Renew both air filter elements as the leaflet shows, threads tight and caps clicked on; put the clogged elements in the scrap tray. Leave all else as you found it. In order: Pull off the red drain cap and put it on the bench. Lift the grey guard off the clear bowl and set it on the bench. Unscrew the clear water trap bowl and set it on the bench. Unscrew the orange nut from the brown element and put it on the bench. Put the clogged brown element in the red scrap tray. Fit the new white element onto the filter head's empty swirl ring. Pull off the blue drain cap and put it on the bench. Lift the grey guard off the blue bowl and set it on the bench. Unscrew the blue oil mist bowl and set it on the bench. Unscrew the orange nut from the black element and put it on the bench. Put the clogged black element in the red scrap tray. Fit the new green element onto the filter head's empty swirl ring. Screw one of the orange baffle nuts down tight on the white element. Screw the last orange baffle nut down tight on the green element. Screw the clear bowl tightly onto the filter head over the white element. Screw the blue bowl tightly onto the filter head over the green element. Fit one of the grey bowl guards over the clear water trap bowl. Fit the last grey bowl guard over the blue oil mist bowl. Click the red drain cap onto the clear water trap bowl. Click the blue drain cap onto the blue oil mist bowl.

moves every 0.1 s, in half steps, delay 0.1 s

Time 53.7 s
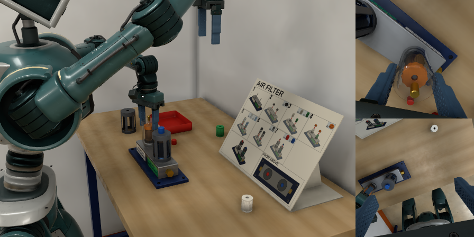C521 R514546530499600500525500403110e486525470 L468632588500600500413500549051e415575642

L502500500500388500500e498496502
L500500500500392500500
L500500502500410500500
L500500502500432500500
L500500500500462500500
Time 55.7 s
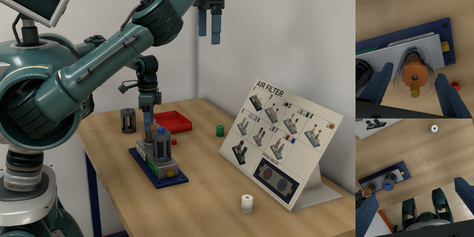C521 R514546531499600500525500403110e486525470 L468632588500600500538500593061e415574642

L500500500500612500500
L500500500498612500500
L500500500498612500500
L500500500500610498500
L500500500500612498500e500492500
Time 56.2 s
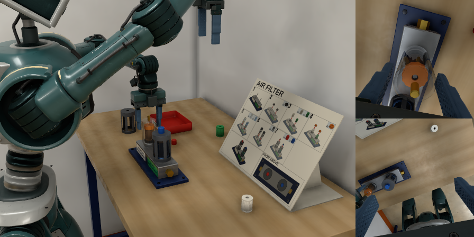C521 R514546531499600500525500403110e486525470 L468632588500600499597501523061e415574642

L500500500500612500500
L502500500500612500500
L500500500500612500500
L500500500500612500500
L500500500500612500500
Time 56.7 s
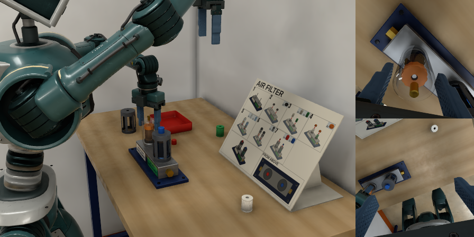C521 R514546531499600500525500403110e486525470 L468632588499600500567500425061e415573642

L500500500500608500500e500490502
L500500500500590500500
L500500500500562500460
L500500500500512500460
L500500500500460500460
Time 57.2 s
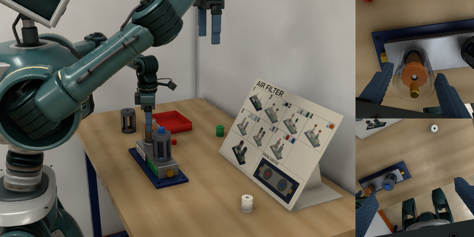C521 R514546531499600500525500403110e486525470 L468632588499600500508500400051e416572642

L500498500500420500460
L500498500500398500490
L500498500500390500490
L500498500500388500490
L500498500500388500500e500496500
